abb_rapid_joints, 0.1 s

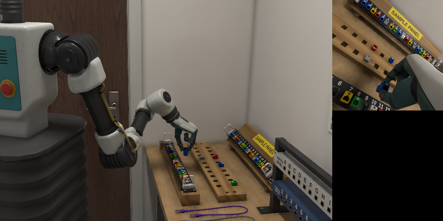R joints 9 14 99 -20 -91 62, 437 -401 104, 0 0 -100, 42 -91 0, 6, tips 15 32 124, 16 61 125, 7 44 63, -10 42 56, -22 41 51. Torso joints 444. Base. Camera -981 -706 677, 93 25 -28, 26 -96 1
MoveAbsJ [9.0,14.1,98.8,-19.5,-91.0,61.8], vmax, fine, tool0;
g_MoveTo 5.6;
Set_thumb [15.0,32.1,124.2];
Set_index [15.6,61.2,125.4];
Set_middle [6.8,44.2,63.4];
Set_ring [-9.8,42.1,56.2];
Set_little [-21.9,41.4,51.1];
Set_torso [443.7];
Set_base [0.0,0.0,0.0];

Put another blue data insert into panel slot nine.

MoveAbsJ [7.7,7.5,99.9,-25.9,-90.7,61.0], vmax, fine, tool0;
g_MoveTo 0.0;
Set_thumb [15.8,42.8,120.8];
Set_index [17.3,49.8,121.8];
Set_middle [6.8,44.7,63.2];
Set_ring [-9.9,42.1,56.0];
Set_little [-21.3,40.9,51.5];
Set_base [0.1,0.0,0.0];
